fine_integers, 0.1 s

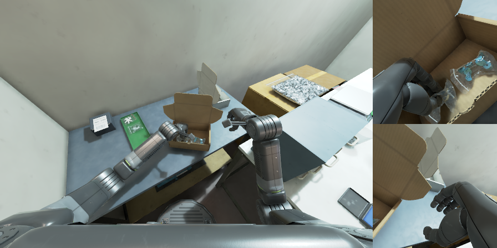R 450 -211 209, 25 6 -97, 97 -6 25, 38, tips 15 20 124, 21 73 125, 4 74 125, -13 74 122, -27 76 109. L 500 12 32, 4 -7 -100, -93 36 -6, 1, tips 12 -35 124, 21 -49 125, 3 -52 126, -13 -51 122, -29 -53 110. Base. Head 0 50. Camera 68 -1 664, 64 0 -77, 0 -100 0
45009,-21095,20902,21710,20599,3390,3844,1462,2017,12419,2115,7346,12505,379,7377,12534,-1260,7446,12154,-2746,7617,10939,50009,1153,3240,17621,-25879,1303,90,1173,-3460,12408,2115,-4928,12528,348,-5171,12624,-1311,-5085,12242,-2864,-5279,11017,0,0,0,0,8720

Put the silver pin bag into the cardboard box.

44999,-21082,20909,21701,20595,3385,3866,1479,2049,12422,2111,7329,12501,382,7353,12464,-1255,7421,12152,-2746,7568,10938,50022,1183,3335,17642,-25881,1317,3563,1559,-1946,12451,2065,-7366,12554,422,-7214,12554,-1369,-7395,12293,-2823,-7396,10968,14,5,0,-3,8720
